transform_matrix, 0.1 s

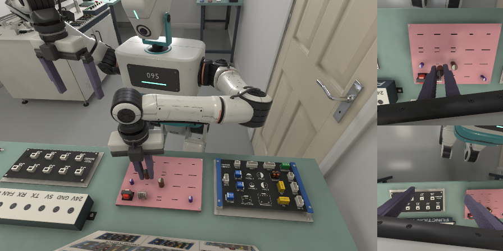R 334 -165 241, 0 0 -100, 0 100 0, 128. L 468 90 73, 0 0 -100, -31 95 0, 17. Base. Camera 753 302 583, -70 -19 -69, -25 97 -1
right matrix: -1.000 0.000 0.000 0.334 0.000 1.000 0.000 -0.165 0.000 0.000 -1.000 0.241; gripper: 0.128
left matrix: -0.949 -0.314 0.001 0.468 -0.314 0.949 -0.004 0.090 0.001 -0.004 -1.000 0.073; gripper: 0.017
base: 0.000 0.000 0.000

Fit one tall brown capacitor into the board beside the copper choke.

left matrix: -0.819 -0.573 0.002 0.458 -0.573 0.819 -0.002 0.121 -0.001 -0.003 -1.000 0.087; gripper: 0.010
